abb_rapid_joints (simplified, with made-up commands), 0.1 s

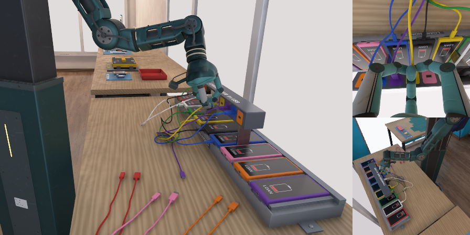R joints 83 25 79 -28 -89 -76, 123 -519 145, 24 -37 -90, 97 0 25, 12, tips 0 -11 137, 16 9 140, 12 -7 125. Torso joints 823. Base. Camera -693 -624 412, 90 25 -36, 28 -96 4
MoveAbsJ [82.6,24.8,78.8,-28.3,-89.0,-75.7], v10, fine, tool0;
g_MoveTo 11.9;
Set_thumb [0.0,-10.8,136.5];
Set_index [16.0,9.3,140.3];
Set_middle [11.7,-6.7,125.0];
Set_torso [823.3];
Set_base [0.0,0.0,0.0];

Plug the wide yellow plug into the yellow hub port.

MoveAbsJ [83.0,25.6,77.5,-27.4,-89.0,-76.6], v60, fine, tool0;
g_MoveTo 0.0;
Set_thumb [0.0,5.2,124.5];
Set_index [-12.0,-6.7,114.3];
Set_middle [15.7,-8.7,121.0];
